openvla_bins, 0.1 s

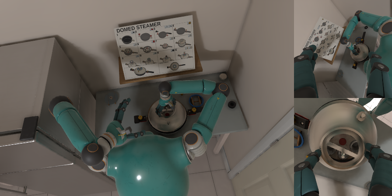R 125 69 1326, 12 54 84, -82 53 -23, 108, tips 0 -63 146, 12 62 147, -12 62 147. L -51 78 838, 53 -44 73, 45 87 21, 126, tips 0 75 145, 12 -74 147, -12 -74 147. Base. Camera 2178, -12 -52 -85

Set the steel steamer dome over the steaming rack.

128 129 130 129 128 127 187 128 128 128 128 128 128 128 128 128 128 128 128 128 128 128 255 128 128 128 128 128 128 128 128 128 128 128 128
